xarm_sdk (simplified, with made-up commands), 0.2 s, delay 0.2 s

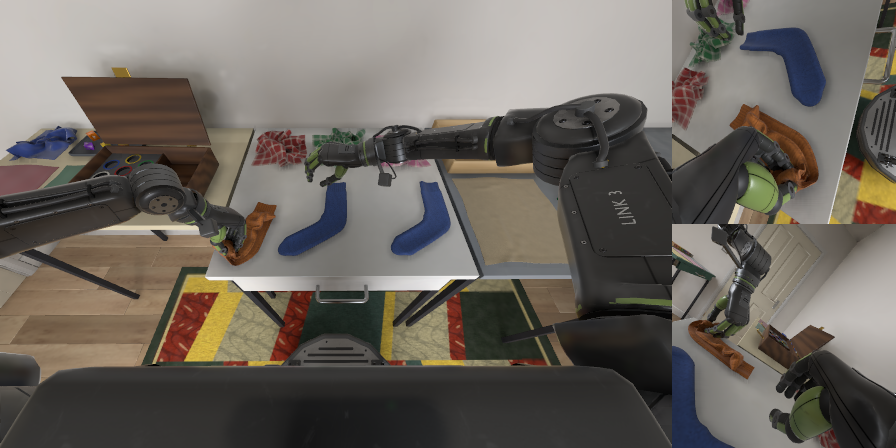R 539 50 863, 5 53 -85, 8 84 53, 21, tips 15 29 124, 21 65 125, 4 65 125, -12 65 122, -27 67 109. L 361 261 805, -29 22 -93, -74 57 36, 8, tips 16 -35 124, 21 -57 125, 4 -59 125, -13 -55 122, -27 -56 110. Base. Head 0 55. Camera 95 1 1292, 57 0 -82, 0 -100 0
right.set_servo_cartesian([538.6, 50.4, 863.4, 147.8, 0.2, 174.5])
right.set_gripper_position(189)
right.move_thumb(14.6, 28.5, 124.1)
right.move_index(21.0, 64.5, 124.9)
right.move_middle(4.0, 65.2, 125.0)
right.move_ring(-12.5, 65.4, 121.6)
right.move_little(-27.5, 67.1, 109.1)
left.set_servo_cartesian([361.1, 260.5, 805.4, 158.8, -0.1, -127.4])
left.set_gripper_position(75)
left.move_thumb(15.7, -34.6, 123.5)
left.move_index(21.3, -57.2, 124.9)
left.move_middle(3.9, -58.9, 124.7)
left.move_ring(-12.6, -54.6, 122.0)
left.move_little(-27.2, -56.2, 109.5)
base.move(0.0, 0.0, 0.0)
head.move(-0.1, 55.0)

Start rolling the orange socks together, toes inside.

right.set_servo_cartesian([538.3, 50.3, 863.6, 147.8, 0.2, 174.5])
right.set_gripper_position(190)
right.move_thumb(14.6, 28.3, 124.1)
right.move_index(21.0, 64.6, 124.9)
right.move_middle(4.1, 65.5, 125.2)
right.move_ring(-12.5, 65.6, 121.7)
right.move_little(-27.3, 67.0, 109.0)
left.set_servo_cartesian([365.0, 256.7, 812.7, 143.6, 0.0, -125.5])
left.set_gripper_position(70)
left.move_thumb(14.7, -34.0, 123.6)
left.move_index(21.3, -55.4, 125.0)
left.move_middle(3.9, -57.9, 124.4)
left.move_ring(-12.6, -53.3, 121.2)
left.move_little(-27.3, -54.6, 109.5)
head.move(-0.3, 55.1)
